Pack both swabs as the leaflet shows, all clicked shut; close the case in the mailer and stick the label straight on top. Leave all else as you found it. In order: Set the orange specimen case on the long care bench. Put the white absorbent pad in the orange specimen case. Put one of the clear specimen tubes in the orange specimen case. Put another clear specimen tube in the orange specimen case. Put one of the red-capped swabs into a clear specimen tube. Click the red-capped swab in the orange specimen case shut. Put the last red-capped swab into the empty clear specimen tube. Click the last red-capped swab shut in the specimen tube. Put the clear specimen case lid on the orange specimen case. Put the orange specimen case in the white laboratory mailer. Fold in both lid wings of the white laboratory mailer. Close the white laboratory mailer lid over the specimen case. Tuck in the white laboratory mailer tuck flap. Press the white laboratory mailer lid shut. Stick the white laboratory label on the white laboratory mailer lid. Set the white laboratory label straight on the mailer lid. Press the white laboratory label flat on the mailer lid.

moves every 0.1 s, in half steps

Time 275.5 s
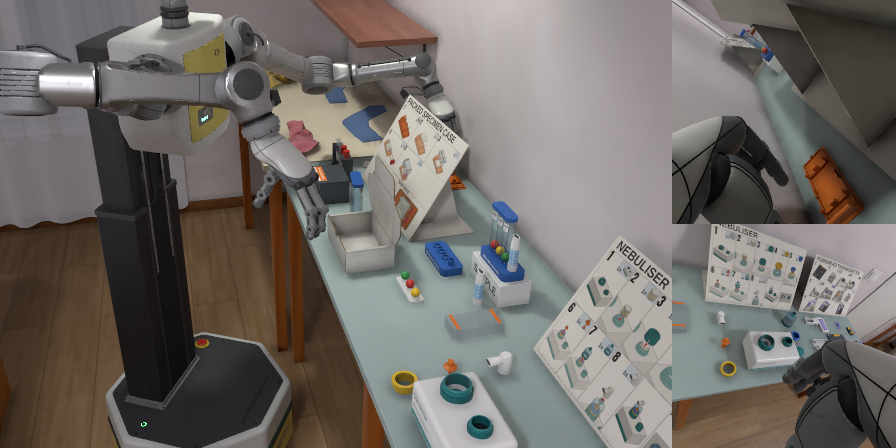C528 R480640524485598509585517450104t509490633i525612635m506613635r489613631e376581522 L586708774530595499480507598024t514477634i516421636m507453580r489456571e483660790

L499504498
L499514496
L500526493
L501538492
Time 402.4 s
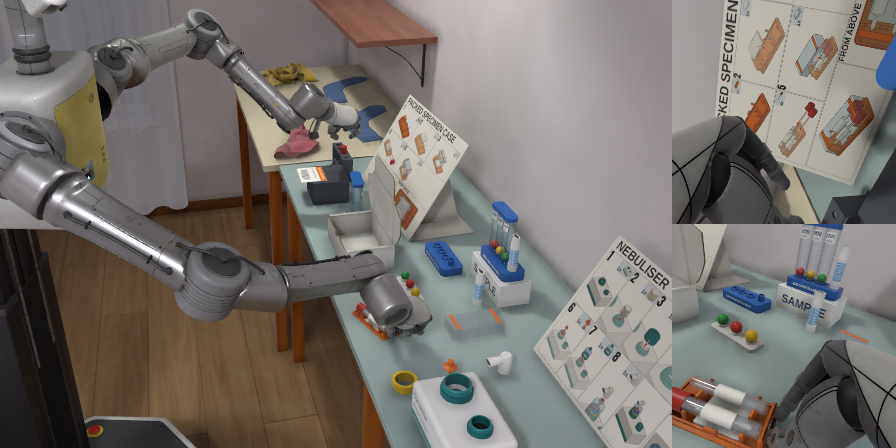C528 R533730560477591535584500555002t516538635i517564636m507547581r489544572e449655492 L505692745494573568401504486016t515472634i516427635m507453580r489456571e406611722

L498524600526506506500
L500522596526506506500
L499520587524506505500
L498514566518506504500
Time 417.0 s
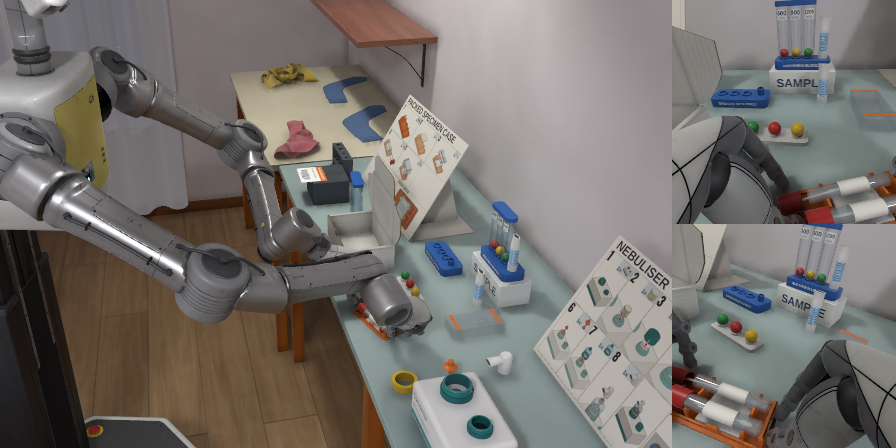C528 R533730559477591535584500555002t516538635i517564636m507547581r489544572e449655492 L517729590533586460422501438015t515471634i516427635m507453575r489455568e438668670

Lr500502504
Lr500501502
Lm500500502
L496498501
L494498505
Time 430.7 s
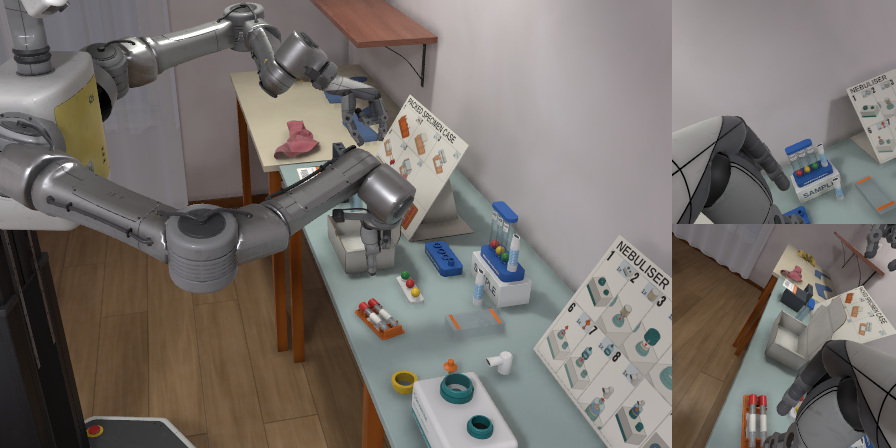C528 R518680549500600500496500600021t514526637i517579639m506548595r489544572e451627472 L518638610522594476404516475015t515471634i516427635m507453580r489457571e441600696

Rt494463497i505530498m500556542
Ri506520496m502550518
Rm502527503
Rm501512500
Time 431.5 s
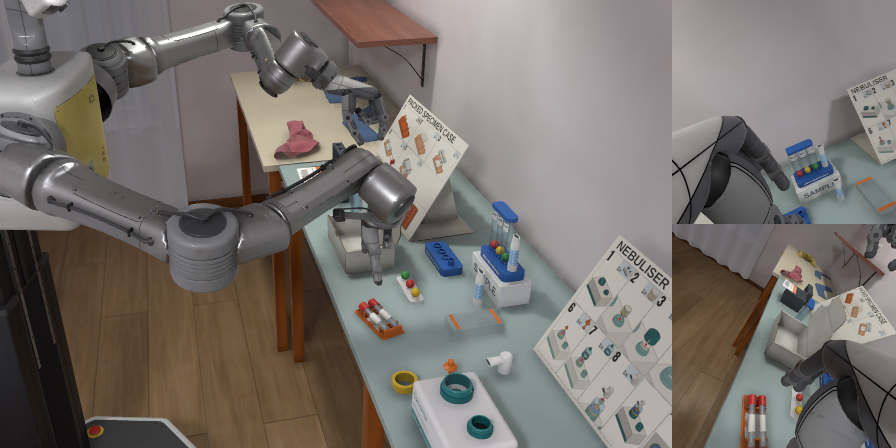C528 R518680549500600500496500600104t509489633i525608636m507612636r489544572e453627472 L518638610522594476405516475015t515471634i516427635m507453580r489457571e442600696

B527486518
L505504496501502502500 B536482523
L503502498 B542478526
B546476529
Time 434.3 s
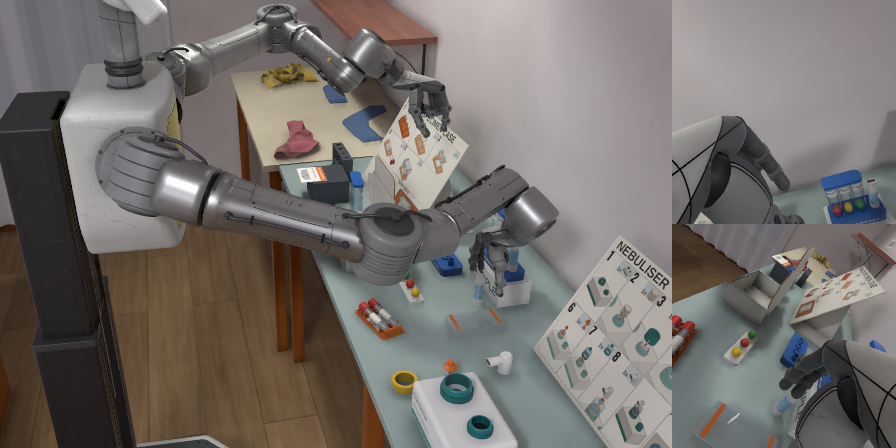C528 R580700564499600500476500597081t511503634i525600636m506600635r489544571e519636492 L555639624526595481411516457015t515471634i516427635m507453580r489457571e462600692

R509514499t500508500i500497500m500496500r500500499
Rt499495499i500502499m500502500r500500501
hold
Ri500502500
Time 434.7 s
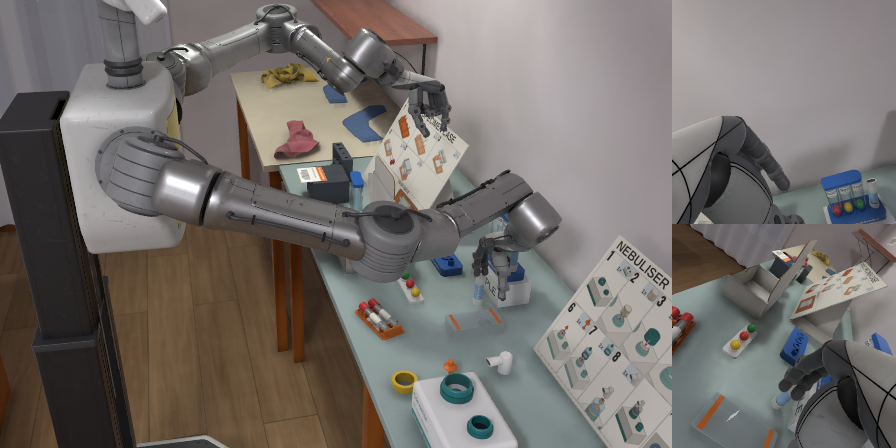C528 R582702565500600500476500597079t511504634i526599635m506600636r489544571e519636495 L555638624526595481411516457015t515471634i516427635m507453580r489457571e462600692

R496500498
R496506501
R492514503
R487526507
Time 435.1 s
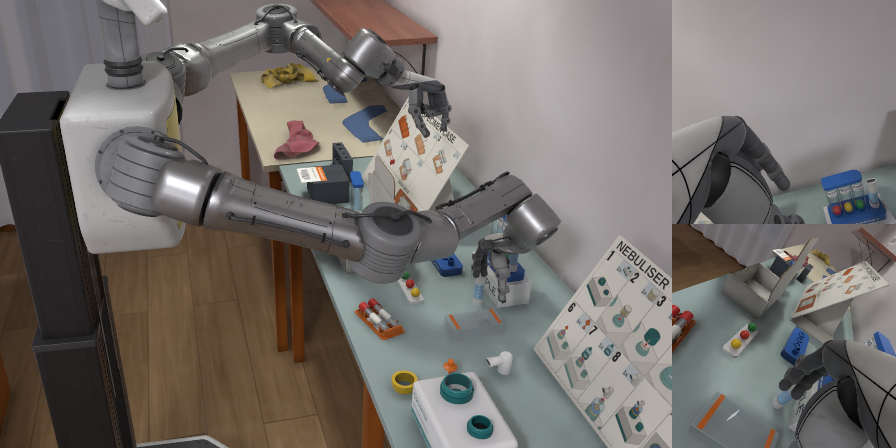C528 R582704565500600500476500597082t511502634i526600636m506600635r489544571e519637495 L555639624526595481411516457015t515471634i516427635m507453580r489457571e462600692

R484538509
R484548512e492520523
R482552513
R481552511
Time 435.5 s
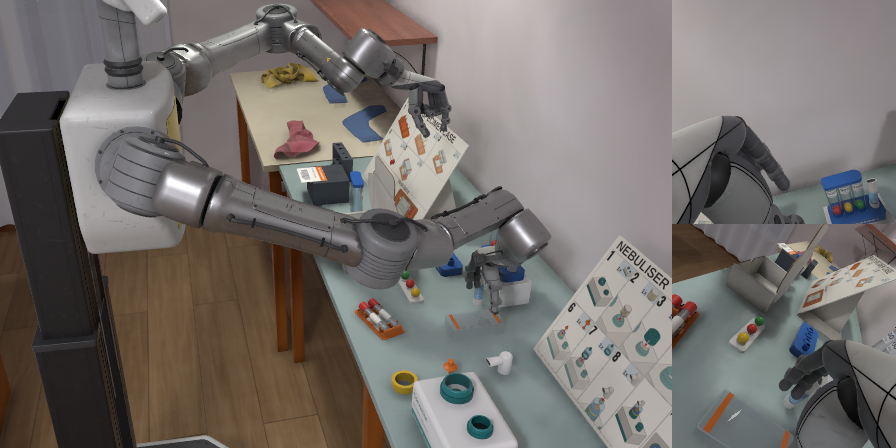C528 R579713567500600500476500597082t511502634i526600636m506600635r489544571e517642497 L555639624526595481411516457015t515471634i516427635m507453580r489457571e462600692

R483550510
R486544508
R489542505
R494536502
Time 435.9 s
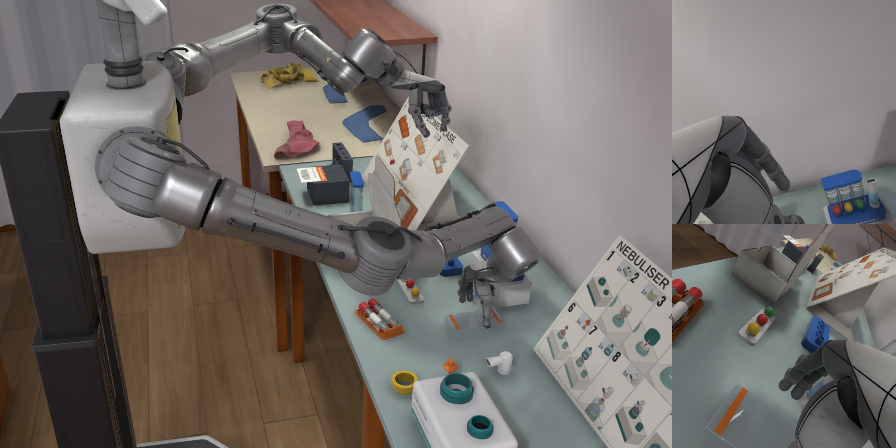C528 R577724569500600500476500597082t511502634i526600636m506600635r489544571e515647501 L555638624526595481411516457015t515471634i516427635m507453580r489457571e462600692

R497530500
R496520498
R496512498
R495504496
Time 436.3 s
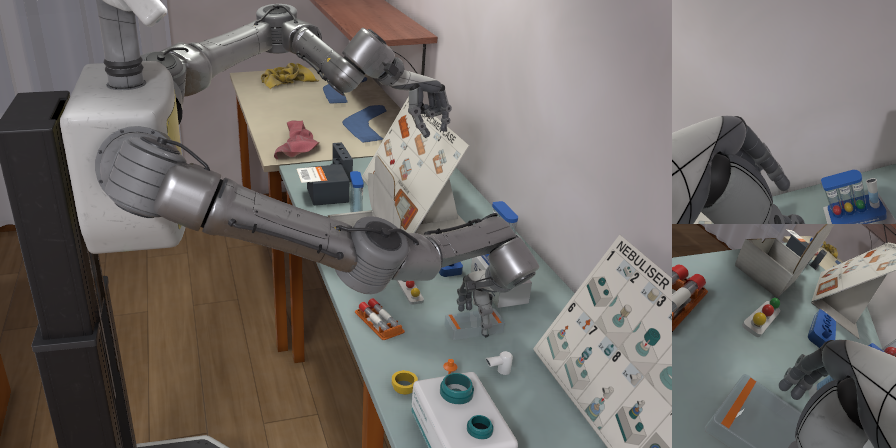C528 R577729570500600500476500597082t511502634i526600636m506600635r489544571e514650506 L555639624526595481411516457015t515471634i516427635m507453580r489457571e462600692

hold
hold
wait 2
Rt500503500i500499500m500498500
Rt501506500i500496500m500495500
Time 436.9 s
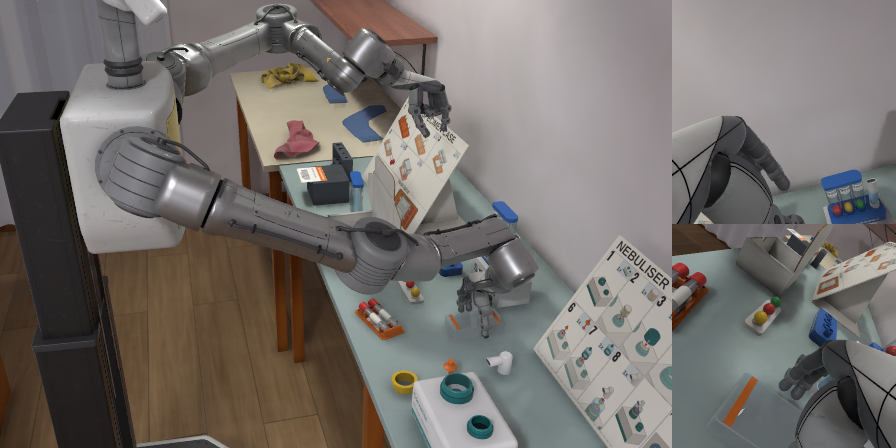C528 R577730570500600500476500597080t511503634i526600636m506599635r489544571e514650506 L555639624526595481411516457015t515471634i516427635m507453580r489457571e462600692

hold
Rt501506500i500496500m500495500
Rt501505500i500496500m500495500
Rt501505500i500496500m500495500
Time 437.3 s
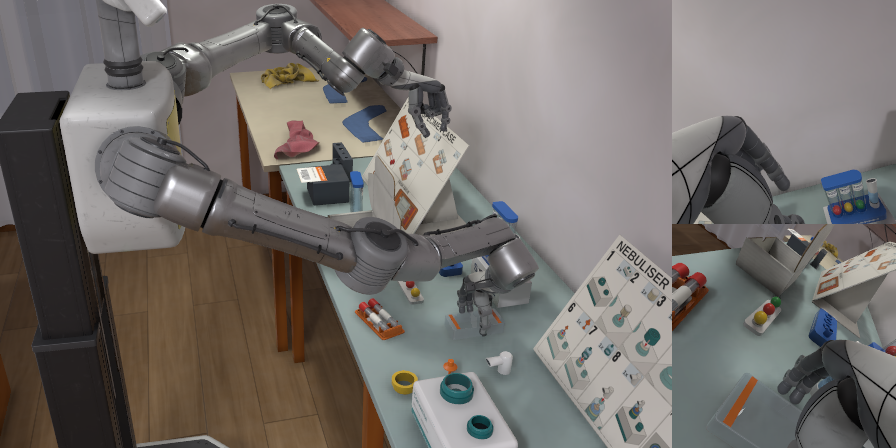C528 R577730570500600500476500597067t512510634i525594636m506593636r489544571e514650506 L555639624526595481411516457015t515471634i516427635m507453580r489457571e462600692

Rt501505500i500496500m500495500
Rt501505500i500495500m500495500
Rm500495500
Rt501504501i500495500m500495500
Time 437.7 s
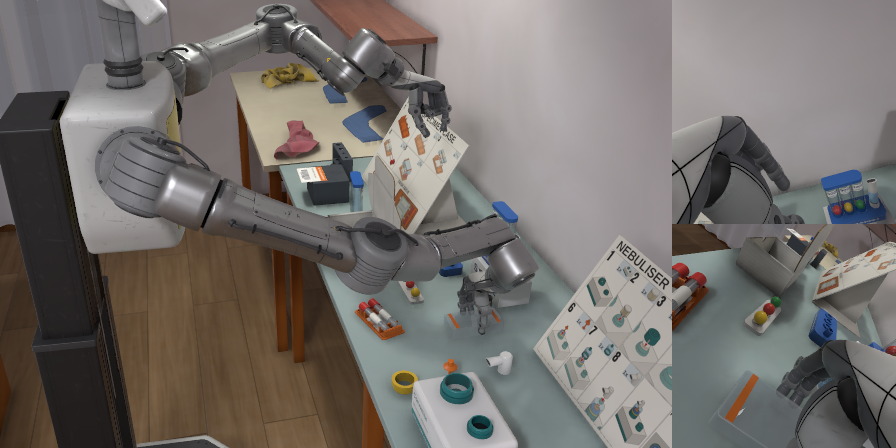C528 R577730570500600500476500597057t513515634i525589636m506587636r489544571e514650506 L555639624526595481411516457015t515471634i516427635m507453580r489457571e462600692

Ri500495500m500495500
Rt500499500i500495500m501500500
Ri500500499m500499500
R496498498t501515498i500494499m500493498r500500499
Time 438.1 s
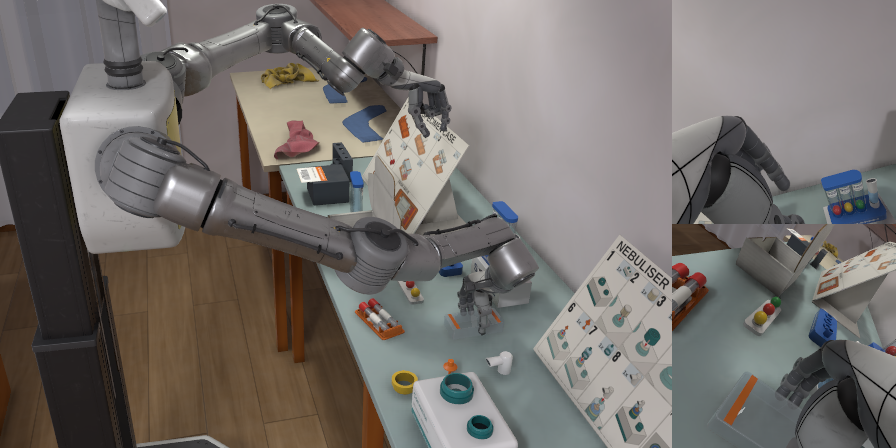C528 R577730570500600500476500597055t513514634i526586635m507586636r489544571e514650506 L555639624526595481411516457015t515471634i516427635m507453580r489457571e462600692

Rt503532493i499487498m499485496r500500497
Rt504541488i498481497m500480494
Rt504539489r500500497
Rt504539488i498479496m499478493r500500497
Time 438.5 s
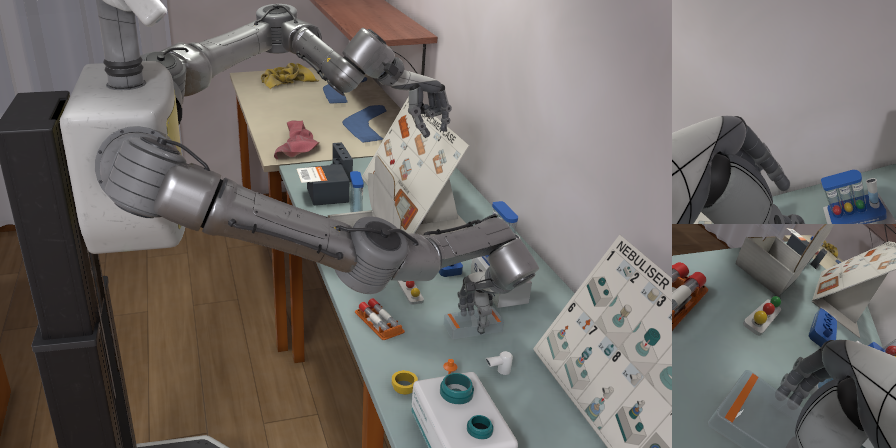C528 R577730570500600500476500597051t513518634i526585635m507585635r489544568e514650506 L555639624526595481411516457015t515471634i516427635m507453580r489457571e462600692

Rt504539488r500500497
Rt504539488r500500497
Rt504539488r500501497
Rt504539488r500501497
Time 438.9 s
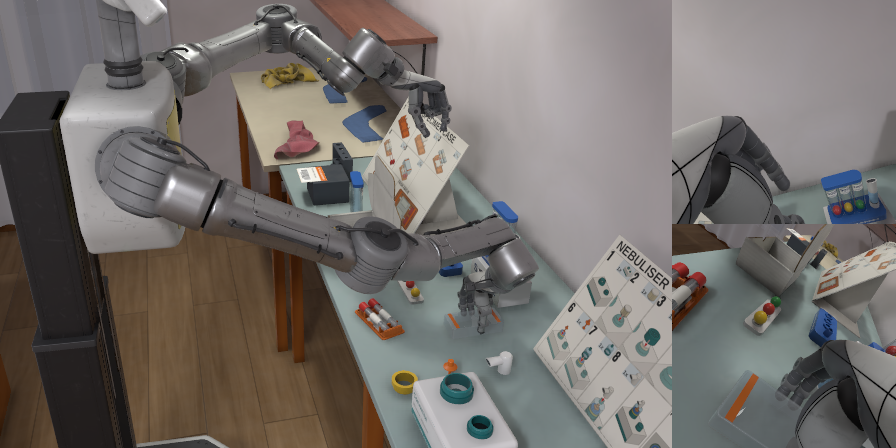C528 R577730570500600500476500597051t513518634i525585635m506585635r489544564e514650506 L555639624526595481411516457015t515471634i516427635m507453580r489457571e462600692

R496490498t503539488r500501497
R495480496t503539488
R493464493t503539488r500501498
R486448491t503539488e508480457 L498498497
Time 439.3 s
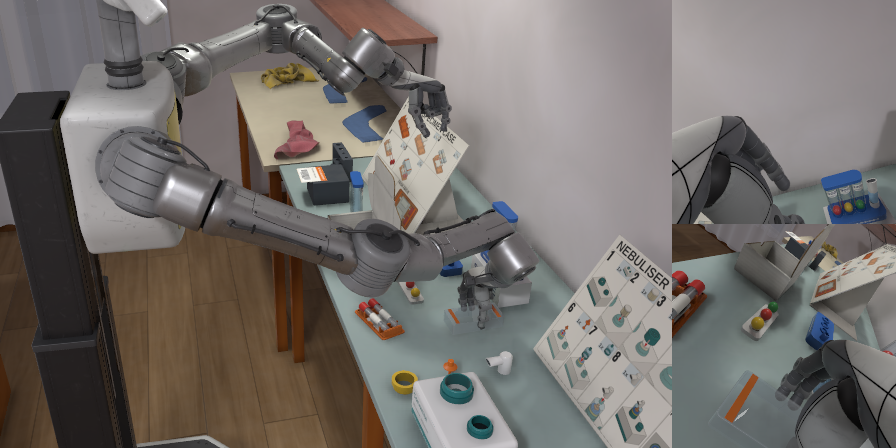C528 R576726569500600500476500597051t513518634i525585635m506585635r489545561e515649502 L555639624526595481411516457015t515471634i516427635m507453580r489457571e462600692

R479436485500502500500t503539488r500502499e507472438
R473432483500506500500t503539488e503474429
R465444486500514500500t503539488e496482426
R459462490503524500500t503539488e493488429
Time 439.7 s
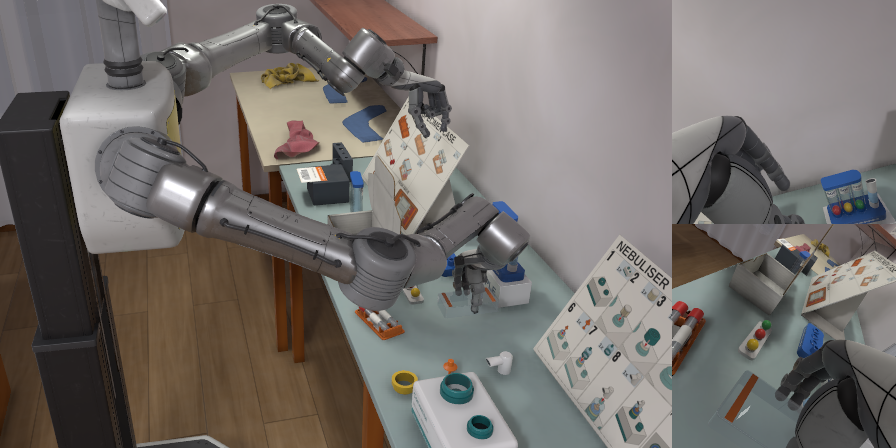C528 R571713567501600499483501599050t513518634i525585635m506585635r489547560e516644486 L555639623526595481411516457015t515471634i516427635m507453580r489457571e462600692

R454480494501532502500t503539488e486496433
R453490497501536502500t503539488e484500440
R451496501501538502500t503539488
R450496502503538500500t503539488
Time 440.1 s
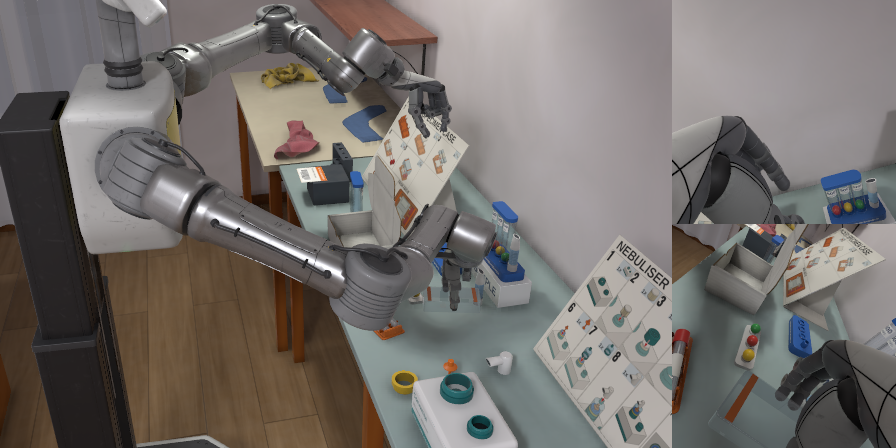C528 R561711566500600499509501600050t513518634i525585635m506585635r489547560e513643472 L555639623526595481411516457015t515471634i516427635m507453580r489457571e462600692

R451494503503538500500t503539488
R451496501500540500500t503539488
R451496501500540500500t502539488
R451496503500538500500t502539488
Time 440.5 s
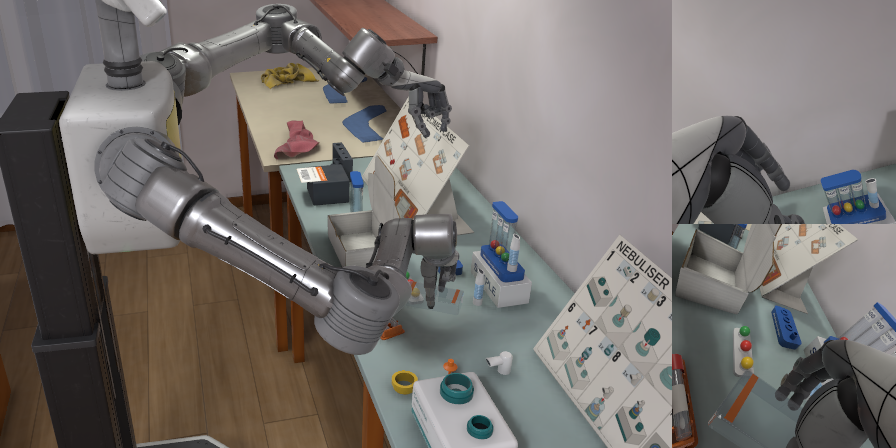C528 R551710566500600499537501593050t513518634i525585635m506585635r489547560e508647464 L555639623526595481411516457015t515471634i516427635m507453580r489457571e462600692

R451496503501538502500t502539488
R452496502500538500500t502539488m500478494
R451498501500540500500t502539488
R452496502500540500500t502539488
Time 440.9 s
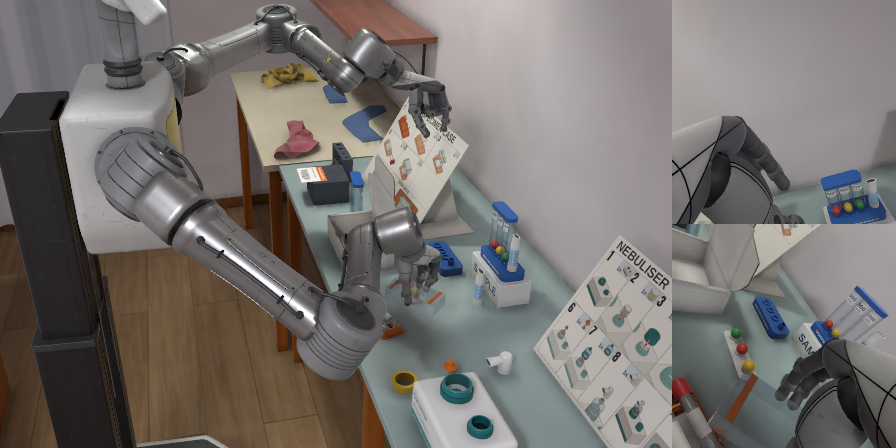C528 R542710567500600500562500579050t513518634i526584635m507585635r489547560e501658461 L555639623526595481411516457015t515471634i516427635m507453580r489457571e462600692

R452496502500538500500t502540488
R452496502500538500500t502540488
R454498501498538501500t502540488
R458498500497534500500t502540488
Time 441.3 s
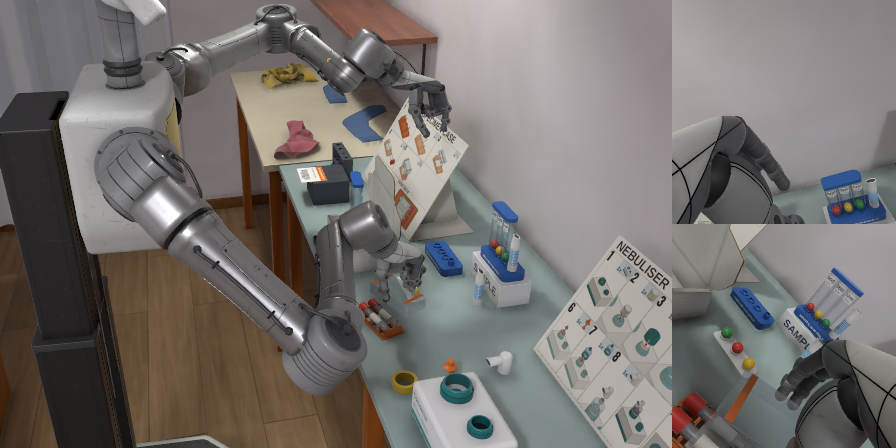C528 R532709567500600501581500559050t513518634i526584635m507585636r489547560e496668464 L555639623526595481411516457015t515471634i516427635m507453580r489457571e462600692

R468498501497526500500t502540488
R477498499498516501500t502540488
R487500499498508501500t502540488
Rt502540488
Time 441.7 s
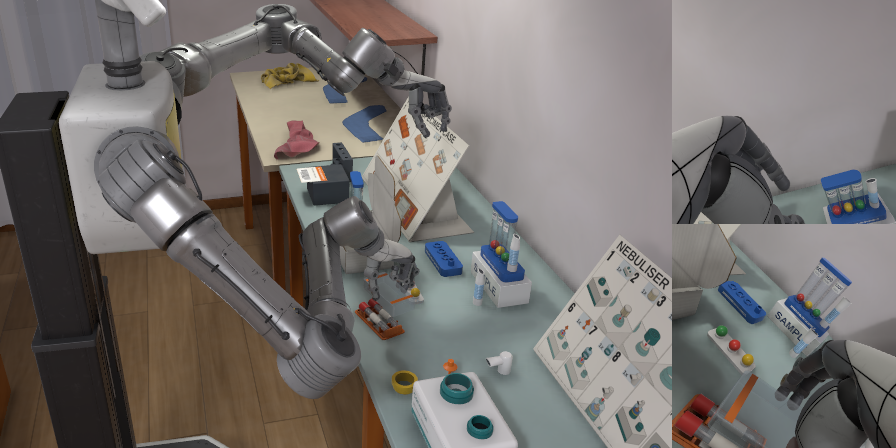C528 R529709567500600500587500550050t513518634i526584635m507585636r489547560e494672467 L555639623526595481411516457015t515471634i516427635m507453580r489457571e462600692

Rt502540488
Rt502540488
Rt502540488
Rt502540488
Rt502540488
R499500498t502540488
Rt502540488
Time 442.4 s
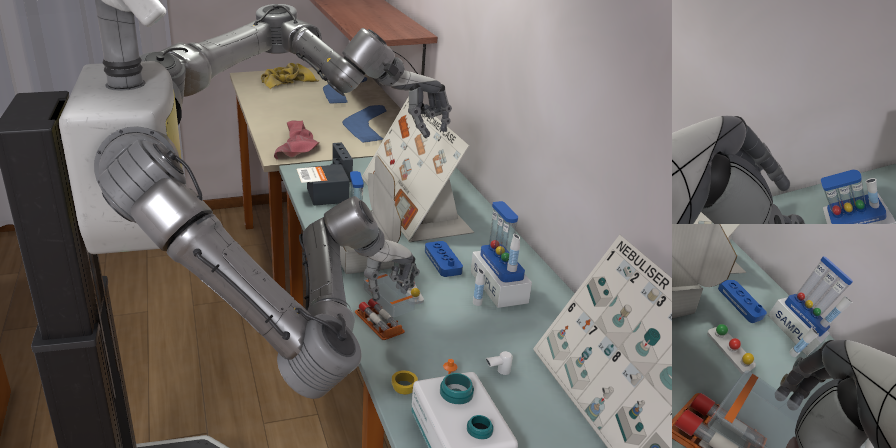C528 R529709567500600500587500550050t513518634i526584635m507585636r489547560e494672467 L555639623526595481411516457015t515471634i516427635m507453580r489457571e462600692

Rt502540488
R497498500t502540488
Rt502540488
R497502502t502540488
R496506505t502540488
R491514509t502540488
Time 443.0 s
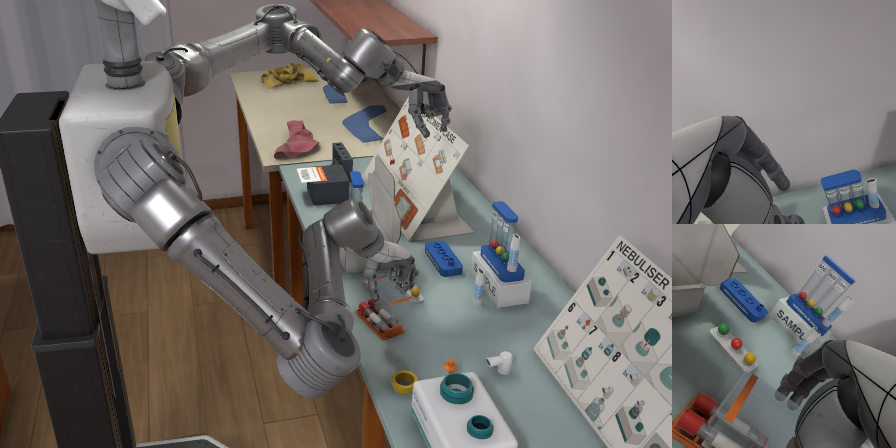C528 R528710568500600500587501550050t513518634i526584635m507585636r489547560e494673468 L555639623526595481411516457015t515471634i516427635m507453580r489457571e462600692

R488524514t502540488
R487532519503500500500t502540488
R485536521t502540488
R487536519t502540488
